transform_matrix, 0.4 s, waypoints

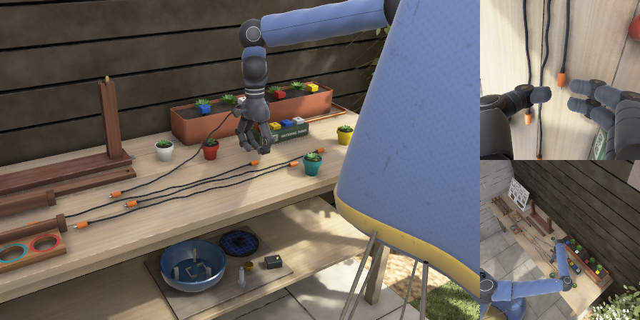R 718 -351 47, -11 5 -99, 96 -24 -12, 23, tips 0 -24 158, 15 22 160, -15 22 160. Base. Camera -83 630 687, 59 -66 -47, -74 -67 2
matrix: 0.241 0.964 -0.114 0.718 0.970 -0.237 0.045 -0.351 0.017 -0.121 -0.992 0.047; gripper: 0.023; thumb: 0.000 -0.024 0.158; index: 0.015 0.022 0.160; middle: -0.015 0.022 0.160
base: 0.000 0.000 0.000

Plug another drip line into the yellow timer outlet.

matrix: 0.227 0.968 -0.105 0.721 0.974 -0.225 0.037 -0.332 0.012 -0.111 -0.994 0.000; thumb: 0.000 -0.023 0.158
base: 0.000 0.000 -0.001
